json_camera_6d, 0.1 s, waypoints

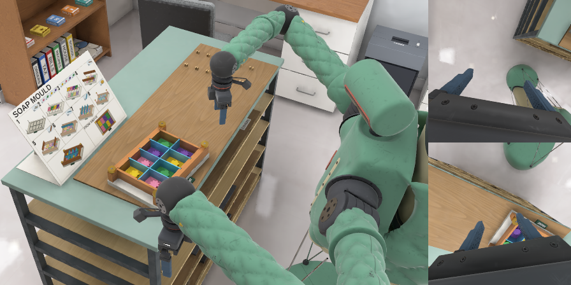R 20 -102 1742, -5 72 69, 21 68 -70, 70. L -91 269 1210, -4 73 68, 32 -64 70, 110. Base. Camera 1289, 5 -73 -68
{"right": {"position": [0.020, -0.102, 1.742], "rotation": [0.977, -0.111, 0.185, 0.210, 0.680, -0.702], "gripper": 0.070}, "left": {"position": [-0.091, 0.269, 1.210], "rotation": [-0.946, -0.250, 0.204, 0.320, -0.637, 0.701], "gripper": 0.110}, "base": [0.000, 0.000, 0.000]}

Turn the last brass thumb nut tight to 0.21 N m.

{"done": true}
